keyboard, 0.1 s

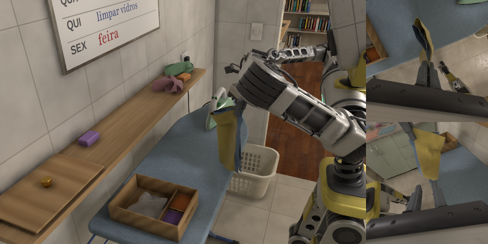R 275 523 1103, -46 53 -71, -84 0 54, 24. L 182 498 923, -17 96 22, 84 2 54, 3. Base. Camera 1653, -1 50 87, 100 2 0

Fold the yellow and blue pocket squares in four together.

L> d1 r1 s5 i1 e1 j3
